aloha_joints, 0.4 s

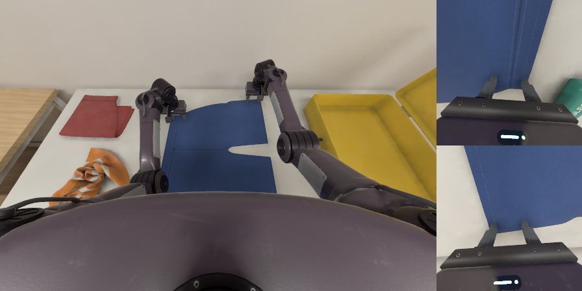R joints 49 1 -4 44 -21 -82 23, 704 -190 16, 18 0 -98, 1 100 0, 54. L joints 25 -3 9 81 -48 -98 40, 587 201 16, 17 0 -98, 0 100 0, 54. Torso joints 691. Base. Head 0 62. Camera 119 0 603, 47 0 -88, 0 -100 0
[0.439, -0.061, 0.156, 1.409, -0.845, -1.702, 0.703, 0.49, 0.856, 0.014, -0.063, 0.760, -0.365, -1.424, 0.409, 0.49, 0.691, 0.000, 0.000, 0.000, 0.000, 1.082]

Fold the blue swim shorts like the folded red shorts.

[0.442, -0.054, 0.147, 1.394, -0.844, -1.687, 0.702, 0.44, 0.863, 0.012, -0.071, 0.740, -0.357, -1.412, 0.407, 0.44, 0.690, 0.000, 0.000, 0.000, 0.000, 1.082]
